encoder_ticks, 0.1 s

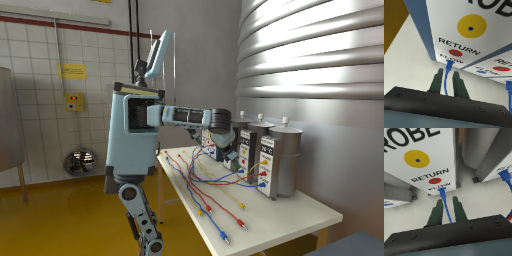R joints 97 34 -118 96 -135 54 -90, 563 -194 110, 57 -3 -82, -6 -100 0, 24. L joints 97 57 -119 86 -124 35 -120, 572 428 101, 56 6 -83, 11 -99 0, 24. Torso joints 512. Base. Camera -92 -1095 546, 35 92 -18, 93 -36 1
3153,2432,704,3142,507,2662,1024,24,3147,2696,691,3027,637,2448,685,24,512,0,0,2048

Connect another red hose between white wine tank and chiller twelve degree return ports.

3181,2494,712,3249,499,2763,1110,24,3157,2726,714,3113,565,2554,826,24,512,0,0,2048
